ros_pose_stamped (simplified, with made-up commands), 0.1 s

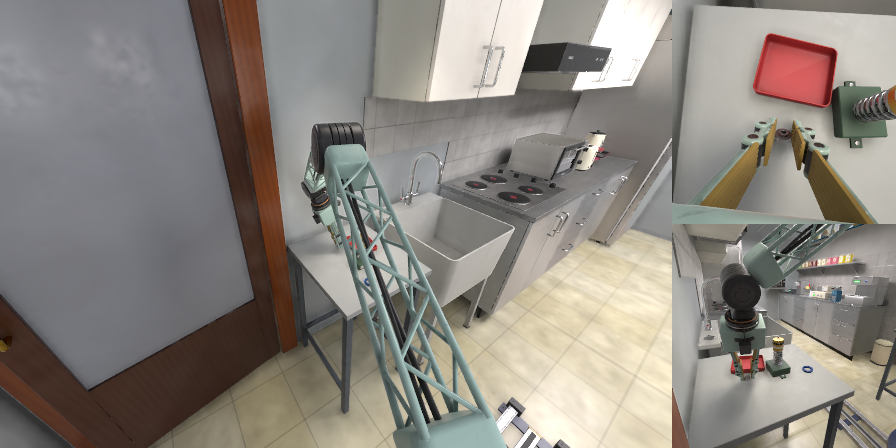R 947 -426 46, -7 -33 -94, -99 14 3, 27. Camera 56 161 780, 73 -47 -51, -54 -84 0
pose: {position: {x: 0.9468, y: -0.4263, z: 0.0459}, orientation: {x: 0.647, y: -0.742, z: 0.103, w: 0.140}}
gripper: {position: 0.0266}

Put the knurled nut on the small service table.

pose: {position: {x: 0.9468, y: -0.4263, z: 0.0429}, orientation: {x: 0.659, y: -0.748, z: 0.047, w: 0.066}}
gripper: {position: 0.0211}
